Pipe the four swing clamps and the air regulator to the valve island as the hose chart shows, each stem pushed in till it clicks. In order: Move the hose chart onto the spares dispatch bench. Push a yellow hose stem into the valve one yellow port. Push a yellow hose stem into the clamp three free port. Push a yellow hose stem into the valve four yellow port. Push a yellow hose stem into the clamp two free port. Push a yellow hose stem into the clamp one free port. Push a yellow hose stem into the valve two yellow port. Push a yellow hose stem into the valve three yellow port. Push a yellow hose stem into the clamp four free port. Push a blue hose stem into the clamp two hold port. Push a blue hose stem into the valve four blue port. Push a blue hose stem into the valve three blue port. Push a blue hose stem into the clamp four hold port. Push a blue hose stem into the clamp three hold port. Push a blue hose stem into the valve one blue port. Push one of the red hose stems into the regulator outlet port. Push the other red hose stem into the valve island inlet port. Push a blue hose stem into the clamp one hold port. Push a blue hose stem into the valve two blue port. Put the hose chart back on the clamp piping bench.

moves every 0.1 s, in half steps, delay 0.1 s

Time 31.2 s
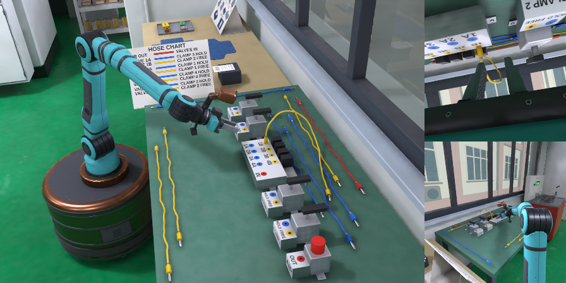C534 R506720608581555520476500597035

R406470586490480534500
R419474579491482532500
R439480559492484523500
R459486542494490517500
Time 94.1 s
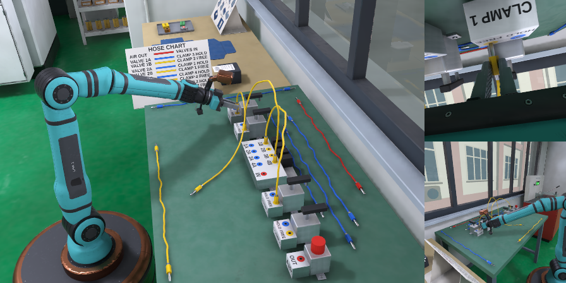C534 R512729663589544515484500599013

R498550498
R500556498
R500558498
R500548498
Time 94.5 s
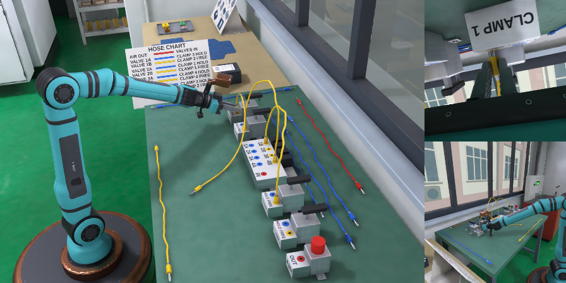C534 R512732663590540515483500599013

R500520498
R500504498
R500496498
R498488498
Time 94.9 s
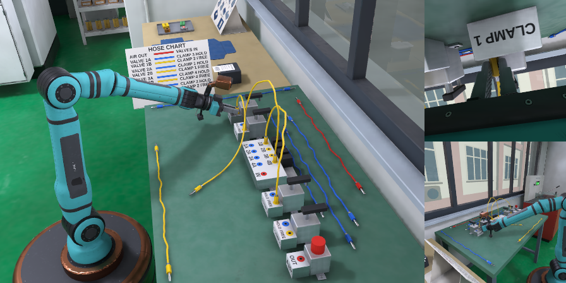C534 R512734663590542515484500599013

hold
hold
hold
hold
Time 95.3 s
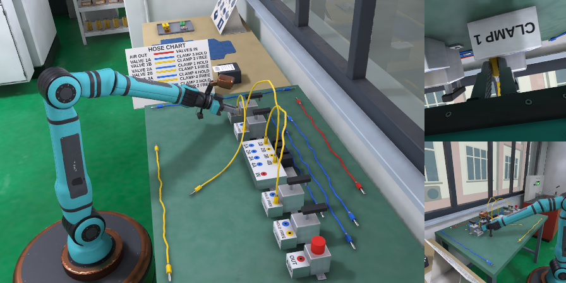C534 R512734663588545515484500599013

R496496498
hold
hold
hold
R498496498
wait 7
R498496498500500500510
hold
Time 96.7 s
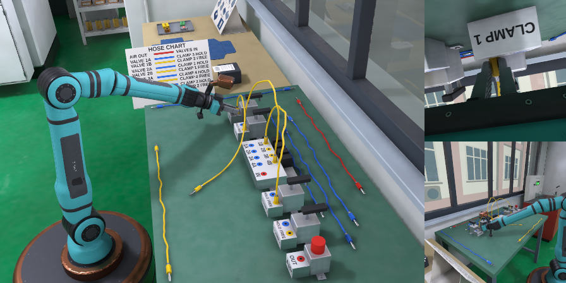C534 R512734663588545515484500599013

hold
R488490497
R473478493
R450466481498502502500
